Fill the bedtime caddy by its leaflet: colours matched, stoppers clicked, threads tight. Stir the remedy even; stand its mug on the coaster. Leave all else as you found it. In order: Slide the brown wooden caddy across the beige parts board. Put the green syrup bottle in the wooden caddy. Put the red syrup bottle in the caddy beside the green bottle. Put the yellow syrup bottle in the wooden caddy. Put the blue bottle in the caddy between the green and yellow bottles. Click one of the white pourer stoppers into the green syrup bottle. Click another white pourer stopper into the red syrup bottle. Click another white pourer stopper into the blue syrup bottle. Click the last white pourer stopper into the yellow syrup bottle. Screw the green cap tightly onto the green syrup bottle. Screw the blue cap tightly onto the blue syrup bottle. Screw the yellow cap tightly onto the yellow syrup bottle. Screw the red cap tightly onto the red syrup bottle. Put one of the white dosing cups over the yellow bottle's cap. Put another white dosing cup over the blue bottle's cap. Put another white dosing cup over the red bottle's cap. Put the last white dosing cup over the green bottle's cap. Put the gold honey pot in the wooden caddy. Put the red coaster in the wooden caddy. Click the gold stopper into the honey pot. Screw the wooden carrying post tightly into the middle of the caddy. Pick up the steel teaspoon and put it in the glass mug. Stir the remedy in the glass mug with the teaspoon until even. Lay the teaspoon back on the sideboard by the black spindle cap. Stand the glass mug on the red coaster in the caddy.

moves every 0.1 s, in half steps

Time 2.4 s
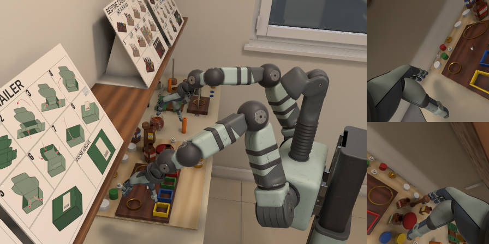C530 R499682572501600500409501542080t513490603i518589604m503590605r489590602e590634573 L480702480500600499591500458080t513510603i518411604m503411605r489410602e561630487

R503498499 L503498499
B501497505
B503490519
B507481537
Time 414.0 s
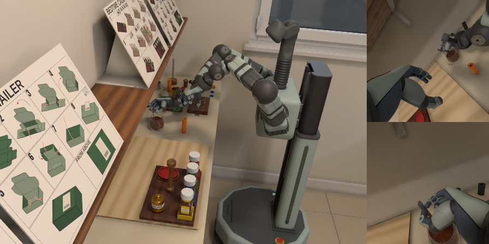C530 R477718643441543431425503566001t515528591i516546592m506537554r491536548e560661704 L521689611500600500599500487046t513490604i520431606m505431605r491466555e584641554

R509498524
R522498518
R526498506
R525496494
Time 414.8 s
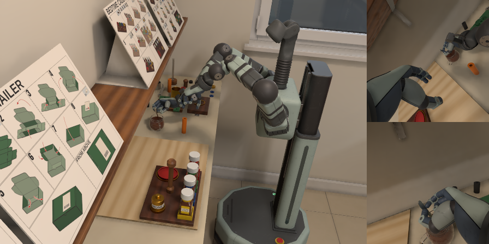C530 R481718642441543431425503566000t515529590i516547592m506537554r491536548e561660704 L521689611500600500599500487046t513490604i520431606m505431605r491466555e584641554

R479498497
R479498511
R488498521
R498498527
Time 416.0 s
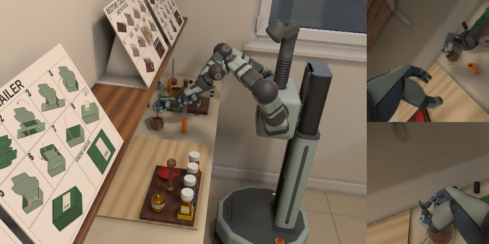C530 R481718642441543431425503566000t515529590i515547592m506537554r491536548e561660704 L521689611500600500599500487046t513490604i520431606m505431605r491466555e584641554

R483498501
R489498514t501503499i501496498
R500498516
R509496512
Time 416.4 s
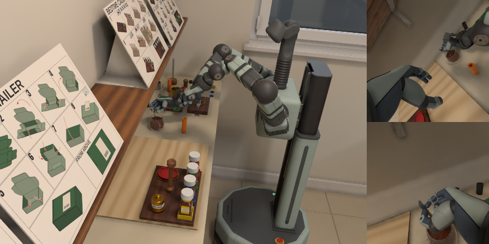C530 R478718643441543431425503566000t515529590i516546592m506537554r491536548e560661705 L521689611500600500599500487046t513490604i520431606m505431605r491466555e584641554

R509488505
R502478501
R500470500
R500466500
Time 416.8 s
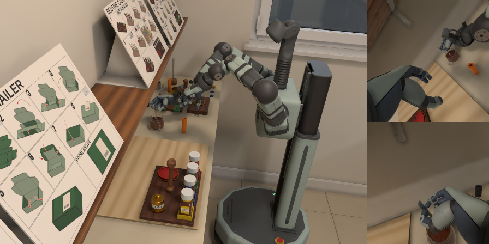C530 R479714643442543431425503566000t515529590i516546592m506537554r491536548e562659706 L521689611500600500599500487046t513490604i520431606m505431605r491466555e584641554

R500464500
R501464498
R501464498
R500466500
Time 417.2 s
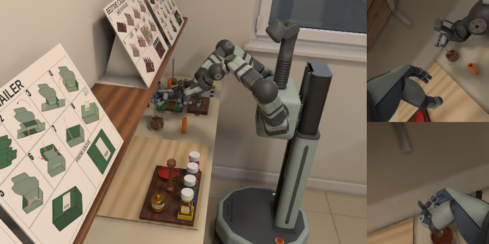C530 R478706643441543431425503566000t515529590i516546592m506537554r491536548e564655706 L521689611500600500599500487046t513490604i520431606m505431605r491466555e584641554

R502472501
R502478501
R502486501
hold
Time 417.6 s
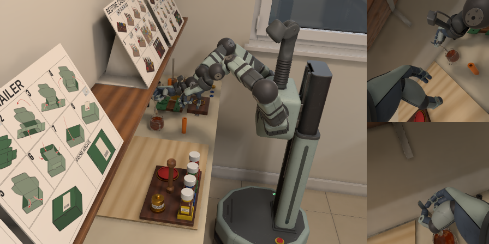C530 R478702642441543431425503566000t515529590i516546592m506537554r491536548e565653706 L521689611500600500599500487046t513490604i520431606m505431605r491466555e584641554

hold
hold
R505496515502500497500
R509490528504502493500
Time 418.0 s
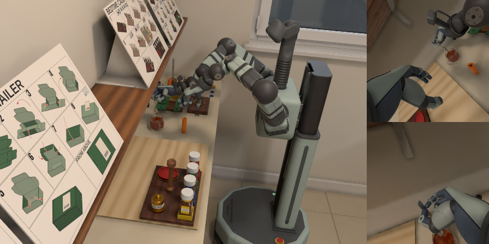C530 R478702643442544432425503566000t515529590i516546592m506537554r491536548e566653707 L521689611500600500599500487046t513490604i520431606m505431605r491466555e584641554

R515484549507506488500
R521482566510508483500e521480538
R525488583512508479500
R529498596513508478500
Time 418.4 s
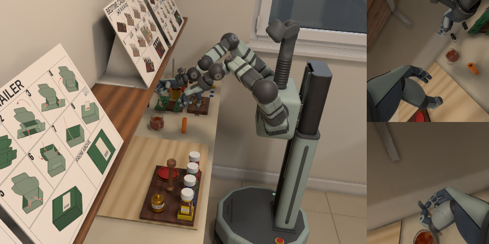C530 R482699657444556438429507570000t515529590i516546592m506537554r491536548e570648714 L521689611500600500599500487046t513490604i520431606m505431605r491466555e584641554

R530506602516508477500
R530512602516510477500
R530516602514510476500
R530518602514508476500
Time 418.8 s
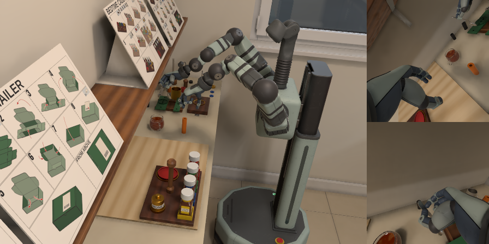C530 R489703682453573450436511576000t515529590i516546592m506537554r491536548e579645727 L521689611500600500599500487046t513490604i520431606m505431605r491466555e584641554

R530518602515508479500
R530520602515510479500
R529518599515510479500
R529518599514508476500
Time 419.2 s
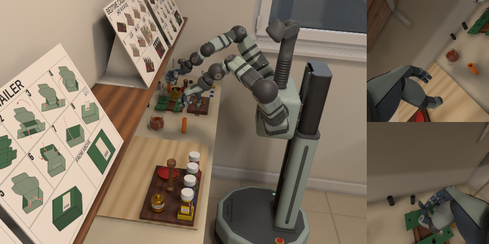C530 R495707702461583460443512581000t515529590i516546592m506537554r491536548e583645733 L521689611500600500599500487046t513490604i520431606m505431605r491466555e584641554

R528518601514508476500e512508526
R529520599515510479500e509510524
R528522601515510479500
R528520598515508479500t501503499i501496497
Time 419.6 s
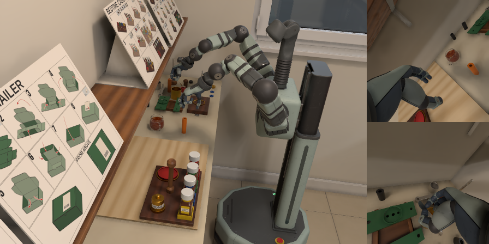C530 R501712724474592472450512586000t515529590i516546592m506537554r491536548e586646739 L521689611500600500599500487046t513490604i520431606m505431605r491466555e584641554

R528520598515510479500
R529520599516510477500
R528522601514508476500
R527522600513508478500
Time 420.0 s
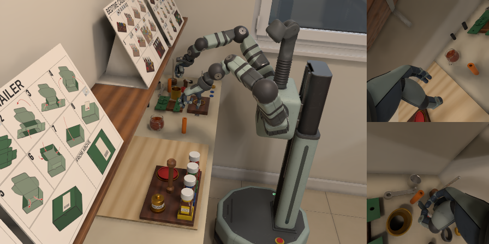C530 R508717746489598483458511590001t515528591i517546591m506537554r491536548e586647741 L521689611500600500599500487046t513490604i520431606m505431605r491466555e584641554

R527524600515510479500
R526526597515510479500
R526528597515508479500
R527532595515508479500
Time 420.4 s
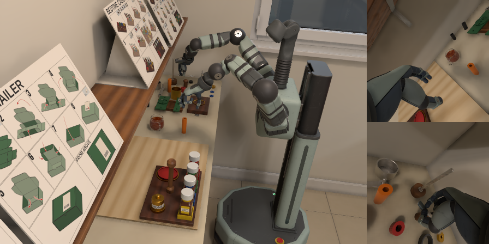C530 R514723768505600494465507594001t515528591i517546591m506537554r491536548e583651741 L521689611500600500599500487046t513490604i520431606m505431605r491466555e584641554

R525540594515510479500
R523546586515510479500
R519550565513506482500
R514548546510504487500
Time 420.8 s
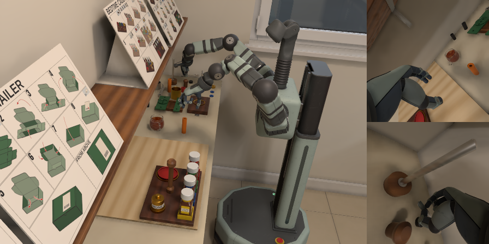C530 R519733787520598503472503596001t515528591i517545591m506537554r491536548e575660741 L521689611500600500599500487046t513490604i520431606m505431605r491466555e584641554

R511536528506504494500
R508524514504502498500
R504510505
R502502501t500505498i500497499
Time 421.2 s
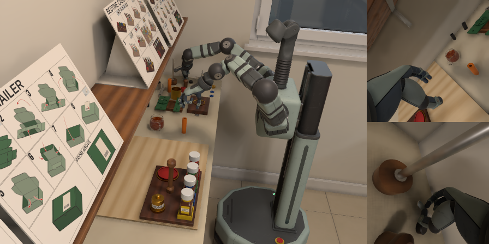C530 R520739791524597506474501596000t515528591i517545591m506537554r491536548e572664741 L521689611500600500599500487046t513490604i520431606m505431605r491466555e584641554

hold
hold
hold
hold
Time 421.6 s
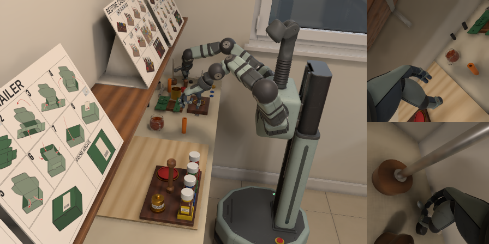C530 R520739791524597506474501596000t515529591i516545591m506537554r491536548e572664741 L521689611500600500599500487046t513490604i520431606m505431605r491466555e584641554

hold
hold
hold
R502496497
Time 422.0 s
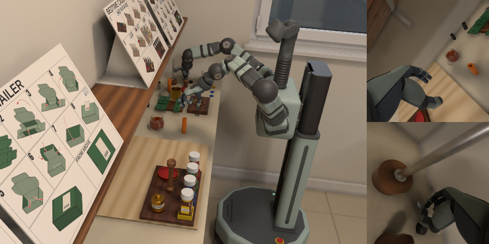C530 R520739791524597506474501596000t515529591i516545591m506537554r491536548e572664741 L521689611500600500599500487046t513490604i520431606m505431605r491466555e584641554

hold
R502498497
hold
hold
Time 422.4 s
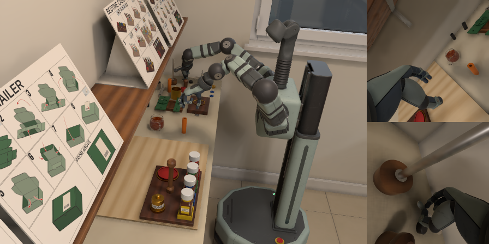C530 R520739791524597506474501596000t515529591i516545591m506537554r491536548e572664741 L521689611500600500599500487046t513490604i520431606m505431605r491466555e584641554

R501506498
R501514498
R503516499
R503514499
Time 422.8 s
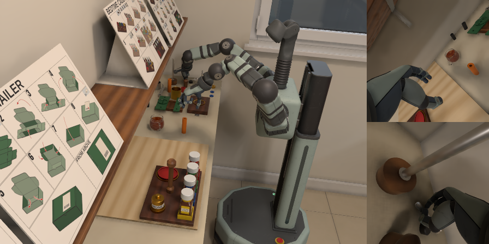C530 R520741791524597506474501596000t515532590i516543590m506537554r491536548e572665741 L521689611500600500599500487046t513490604i520431606m505431605r491466555e584641554

Rt500502499i500498500
hold
R503498499t499499500i499502500m500500502r501499502
Rt499494501i498509501m499500505r501499504
